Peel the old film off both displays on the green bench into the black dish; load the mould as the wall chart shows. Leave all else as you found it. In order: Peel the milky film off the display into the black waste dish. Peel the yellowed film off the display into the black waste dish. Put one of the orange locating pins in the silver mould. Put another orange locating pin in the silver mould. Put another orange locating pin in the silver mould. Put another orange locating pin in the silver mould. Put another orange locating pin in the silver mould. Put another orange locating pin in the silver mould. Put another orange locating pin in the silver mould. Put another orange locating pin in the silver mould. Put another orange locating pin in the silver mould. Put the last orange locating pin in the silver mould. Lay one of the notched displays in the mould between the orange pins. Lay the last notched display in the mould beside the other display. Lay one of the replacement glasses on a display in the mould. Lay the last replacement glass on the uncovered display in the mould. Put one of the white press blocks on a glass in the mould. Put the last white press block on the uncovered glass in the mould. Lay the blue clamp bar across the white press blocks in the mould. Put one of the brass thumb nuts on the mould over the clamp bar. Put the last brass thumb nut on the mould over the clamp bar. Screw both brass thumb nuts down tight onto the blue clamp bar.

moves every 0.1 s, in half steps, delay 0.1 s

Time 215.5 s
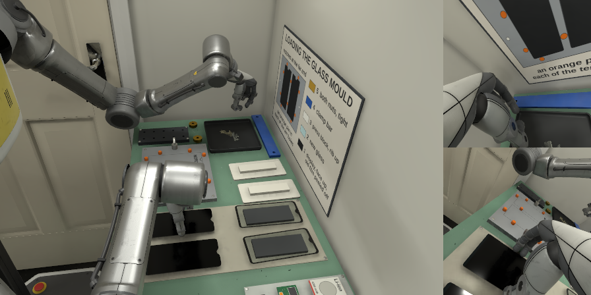C535 R477649386500600499485501599058t513514634i526588635m506588635r489543572e461599277 L520631489500600499427500431005t517465622i519434624m507454580r489457571e426626475

Rt500502500i500500499m501500500
Rt500507500i500499500m500498500r500500498
Rt500510500i500495500m500495500r500500497
Rt500510499r500500497
Rt500510499m500496499r500500497
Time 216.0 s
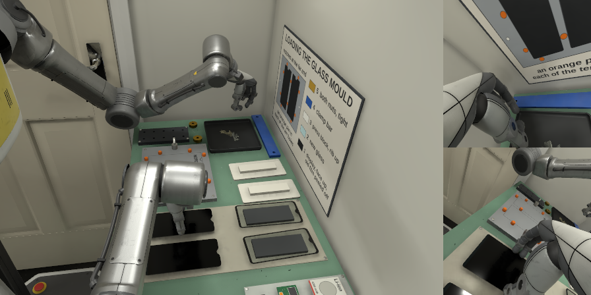C535 R477649386500600499485501599055t513515634i526585635m507586635r489543569e461599277 L520631489500600499427500431005t517465622i519434624m507454580r489457571e426626475

Rt500510499r500500497
Rt500509499r500500497
Rt500509499r500500497
Rt500509499r500501497
R497498499t500509499r500501497
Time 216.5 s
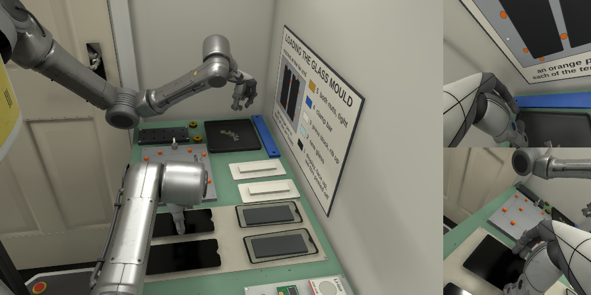C535 R477649386500600499485501599054t513515634i526584635m507587635r489543565e461599277 L520631489500600499427500431005t517465622i519434624m507454580r489457571e426626475

R497490499t500509499r500501497
R497472499t500509499r500501498
R497454499
R497440511t500509499r500502499
R495432531
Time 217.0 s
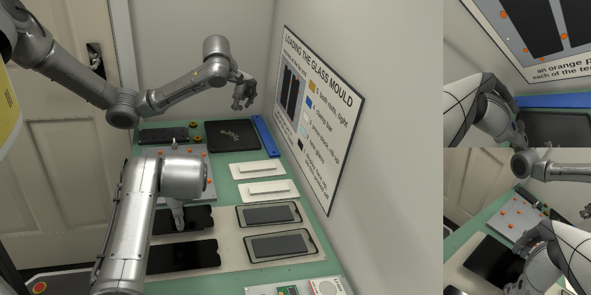C535 R477642386500600499485501599054t513516634i526585635m507587635r489545561e464595277 L520631489500600499427500431005t517465622i519434624m507454580r489457571e426626475

R489444560
R484470586
R481492602
R482498606
R482498606
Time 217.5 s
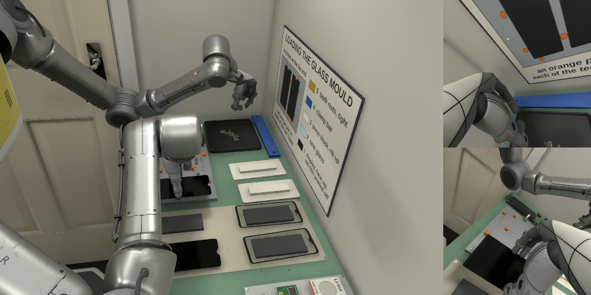C535 R474633405500600499485501599054t513516634i526585635m507587635r489547560e474596298 L520631489500600499427500431005t517465622i519434624m507454580r489457571e426626475

R481498604
R481498604
R479498606
R480504600
R485514588
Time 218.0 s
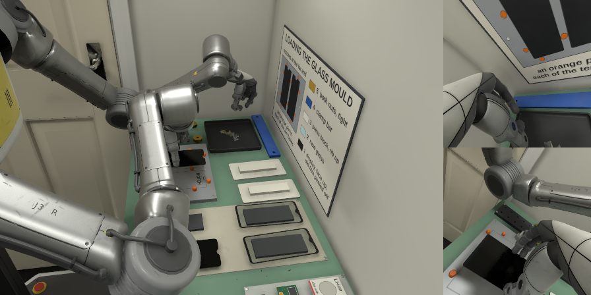C535 R469633433500600498485502599054t513516634i526585635m507587635r489547560e477598326 L520631489500600499427500431005t517465622i519434624m507454580r489457571e426626475

R488530563502502499500
R494548529
R498552504
R500538496
R498520497
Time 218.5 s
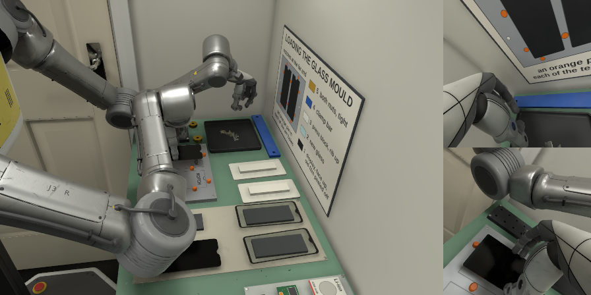C535 R468643445500600498486502599054t513516634i526585635m507587635r489547560e473603334 L520631489500600499427500431005t517465622i519434624m507454580r489457571e426626475

hold
hold
R499498498
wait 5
R500500496
R500502496
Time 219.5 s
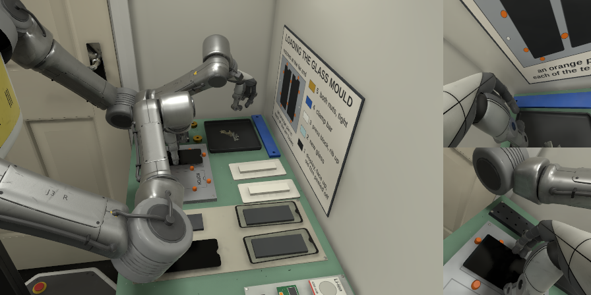C535 R468645445500600499486501599054t513516634i526585635m507587635r489547560e473604333 L520631489500600499427500431005t517465622i519434624m507454580r489457571e426626475

R498504497
R499504498
R499506498
R499506498
R498506497
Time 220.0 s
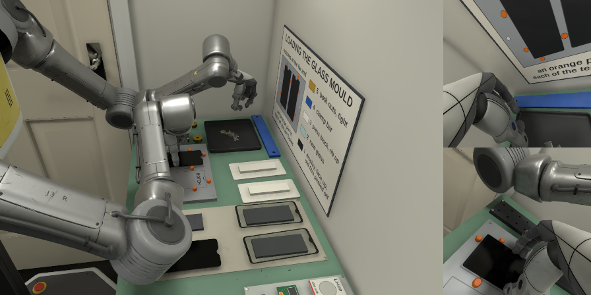C535 R468647444500600499486501599054t513516634i526585635m507587635r489547560e472605333 L520631489500600499427500431005t517465622i519434624m507454580r489457571e426626475

R496504498
hold
R497500499
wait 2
Rt500509499
Rt500505500i500501500m500498500r500499502
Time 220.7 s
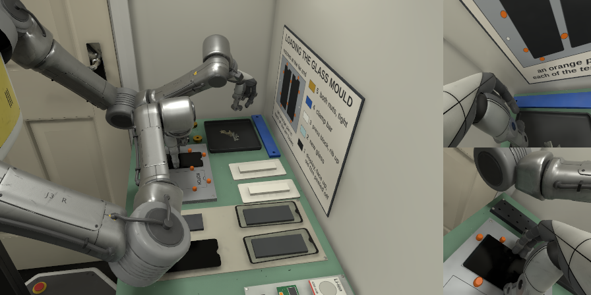C535 R468648444500600499486501599054t513516634i526585635m507587635r489547560e472606333 L520631489500600499427500431005t517465622i519434624m507454580r489457571e426626475

Rt499498500i500506500m500503500r500497507
Rt499493500i500509500m500506500r500499508
Rt499492500i500509500m500507500r500499506
Ri500504500m501508500r500499505
Rm501508500
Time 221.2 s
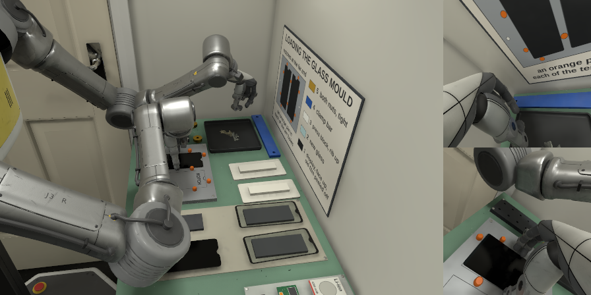C535 R468648444500600499486501599067t512509634i526594635m506590635r489544569e472606333 L520631489500600499427500431005t517465622i519434624m507454580r489457571e426626475

Rm501508500
Rm501508500
Rm501508500
Rm501508500
Rm501508500
Rm502508500
R496496500
R496492500
R494482501
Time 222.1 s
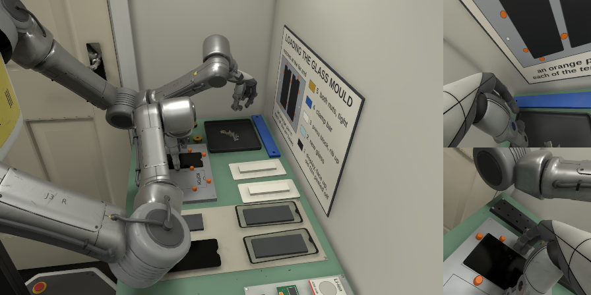C535 R469648444500600499487501599071t512508634i526594635m506596636r489543571e472605333 L520631489500600499427500431005t517465622i519434624m507454580r489457571e426626475

R494468501
R495440496m502503500
R497422483
R505440446m500499500
R515470407m499495500
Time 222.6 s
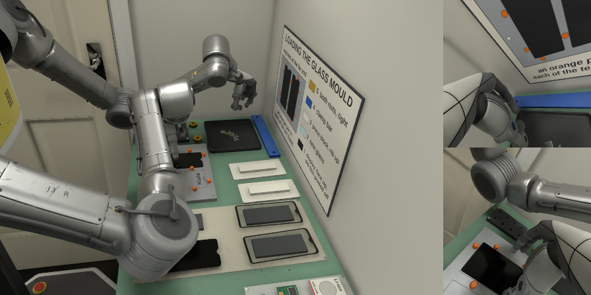C535 R468635440500600499486501599073t512508634i526594635m508599635r489543571e476599329 L520631489500600499427500431005t517465622i519434624m507454580r489457571e426626475

R518494389
R518502385
R518506385498498501500
R518506385
R518508385
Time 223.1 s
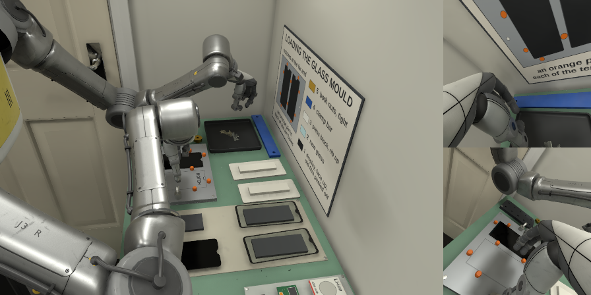C535 R473634411500600499485501599070t512508634i526594635m507595635r489543571e474597300 L520631489500600499427500431005t517465622i519434624m507454580r489457571e426626475

R518508385
R518506385
R518508385
R516508386
R515508389
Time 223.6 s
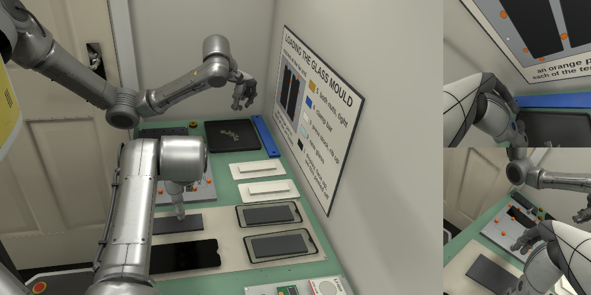C535 R478637381500600499485501599070t512508634i526594635m507595635r489543571e463589272 L520631489500600499427500431005t517465622i519434624m507454580r489457571e426626475

R516514398
R514524410
R508532442
R502534476
R500522496
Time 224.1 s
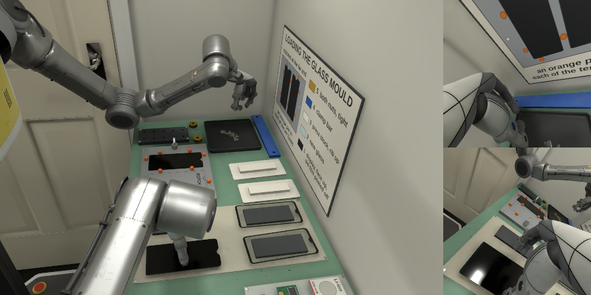C535 R481643362500600499485501599070t512508634i526594635m507595635r489543571e453584258 L520630489500600499427500431005t517465622i519434624m507454580r489457571e426626475

hold
R498500501
hold
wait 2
R498498504
hold
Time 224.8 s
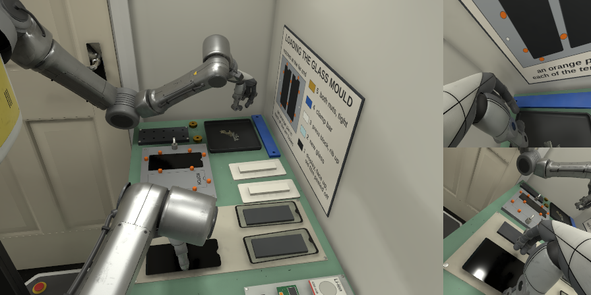C535 R481644362500600499485501599070t512508634i526594635m507595635r489543571e453585258 L520631489500600499427500431005t517465622i519434624m507454580r489457571e426626475

hold
hold
R498508501t500502500i500497500m500496500
R498518501t500501500i500499500m500499500
R498518501t500506500i500497500m499497500r500500498
R498512501t500501500i500499500r499500500
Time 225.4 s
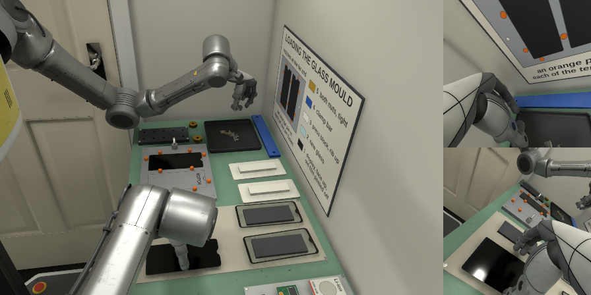C535 R481647362500600499485501599067t512509634i526592635m507593636r489543571e453586259 L520631489500600499427500431005t517465622i519434624m507454580r489457571e426626475

R497508499t500501500i500498500r500500501
R497508499i500499500r500500501
hold
hold
hold
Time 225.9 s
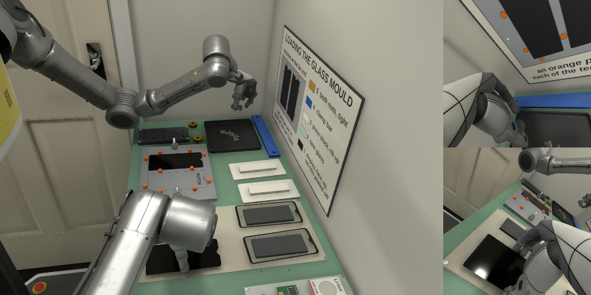C535 R481649362500600499485501599064t512511634i526591635m506591636r489543571e453587259 L520631489500600499427500431005t517465622i519434624m507454580r489457571e426626475

Rt500502500i500497500m501496500
Rt501506500i500493500m501493500
Rt501509500i500499500m501500500
Rt500501500m500499500
Rt500503500i500498500m499497499r500500498
Rt500503499r500500497
Rt500506499i500495500m500494499r500500497
Rt500507499i499495499r500500497
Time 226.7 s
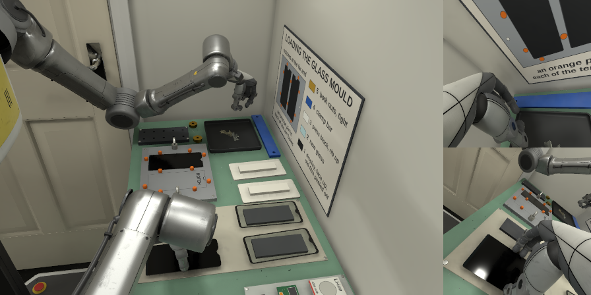C535 R481649362500600499485501599057t513514634i526588636m507588635r489543569e453587259 L520631489500600499427500431005t517465622i519434624m507454580r489457571e426626475

Rt500508500i499495500m500495500r500500497
Rt500509500i499496500m500495500r500500497
Rt500509499r500501497
R497498499t500509499m500495499r500501497
R497488499
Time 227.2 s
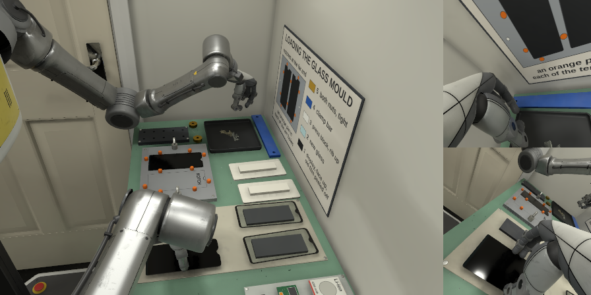C535 R481649362500600499485501599054t513515634i525584635m507587635r489544564e453587258 L520631489500600499427500431005t517465622i519434624m507454580r489457571e426626475

R498472501t500509499r500501497
R498452501t500509499
R496438514t500508499r500501498
R493432535t500508499r500501499
R489446564t500508499
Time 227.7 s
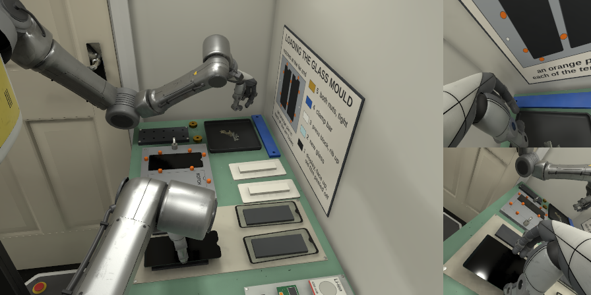C535 R480638364500600499485501599054t513515634i525584635m507587636r489546561e456582259 L520630489500600500427500431005t517465622i519434624m507454580r489457571e426626475

R484472591t500508499
R481492604t500508499
R479500610t500508499
R478498608t500508499
R478498608t500508499
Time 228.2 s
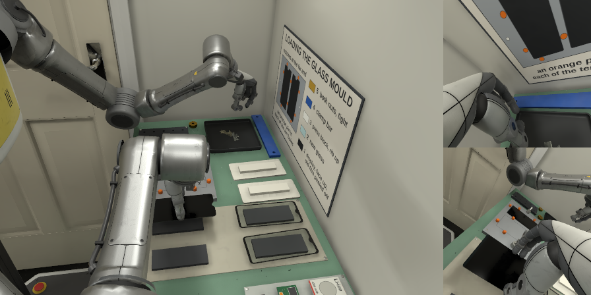C535 R477633389500600498485502599054t513515634i525584635m507587636r489546560e469591282 L520631489500600499427500431005t517465622i519434624m507454580r489457571e426626475

R480498607502502499500t500508499
R480498607t500508499
R481504602t500508500
R482512592t500508500
R486528566t500509499
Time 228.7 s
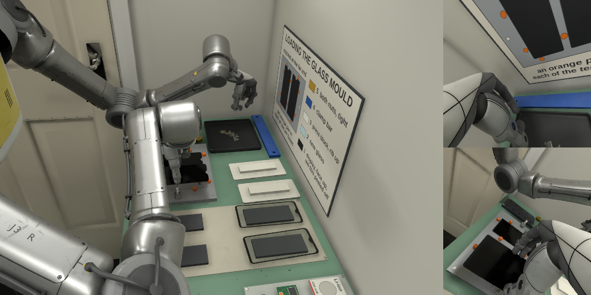C535 R472634417500600498486502599054t513515634i525584635m507587636r489546560e476597309 L520631489500600499427500431005t517465622i519434624m507454580r489457571e426626475

R492548533t500508499
R497552506t500508499
R500540496t500508499
R500522496t500508499
Rt500508499
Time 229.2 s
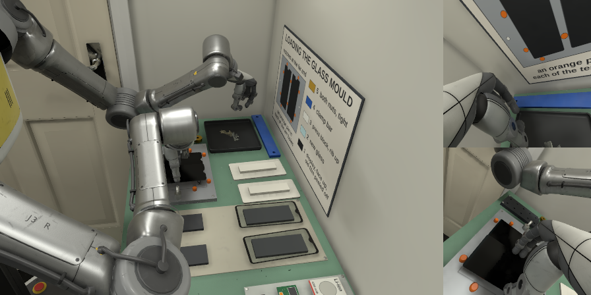C535 R471645423500600498486502599054t513515634i525584635m507587635r489546560e473603313 L520631489500600499427500431005t517465622i519434624m507454580r489457571e426626475

R499500498t500508499
Rt500508499
Rt500508499
Rt500508499
Rt500508499
R498498497t500508499
Rt500508499
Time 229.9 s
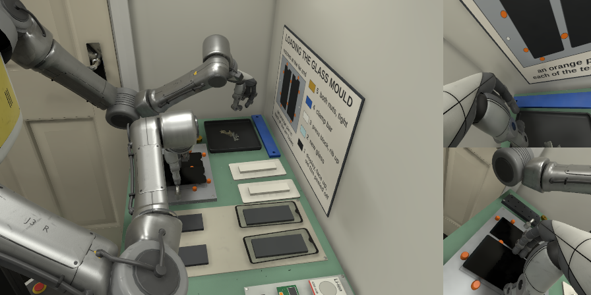C535 R471645423500600499486501599054t513515634i525584635m507587635r489546560e473604312 L520631489500600499427500431005t517465622i519434624m507454580r489457571e426626475

Rt500508499
Rt500508499
R499498498t500508499
Rt500508500
R499500498t500508500
R499502498t500508499
R498504497t500508499
R498506497t500508499
R497506499t500508499
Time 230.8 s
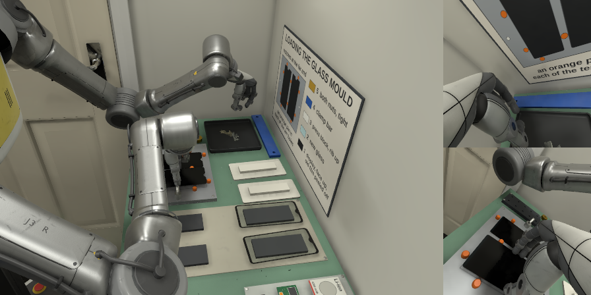C535 R471646423500600499486501599054t513515634i525584635m507587635r489546560e472604312 L520631489500600499427500431005t517465622i519434624m507454580r489457571e426626475

R497506499t500508499
R499506498t500508499
R499504498t500508499
R499502498t500508499
Rt500508499
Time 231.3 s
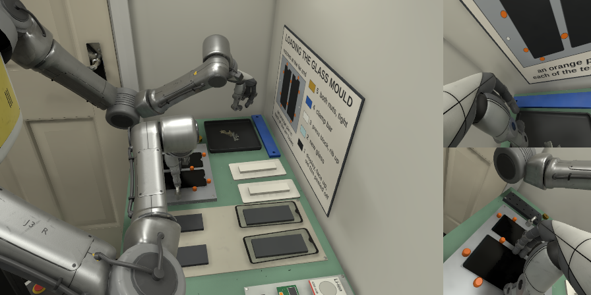C535 R471648423500600499486501599054t513515634i525584635m507587635r489546560e472605312 L520631489500600499427500431005t517465622i519434624m507454580r489457571e426626475

Rt500508499
Rt500508499
Rt500508499
Rt500505500i500501500m500498499r500499502
Rt499498500i501506500m500503500r500498506
Rt499493500i501509500m500506500r500498507
Rt499491500i501509500m500506500r500499506
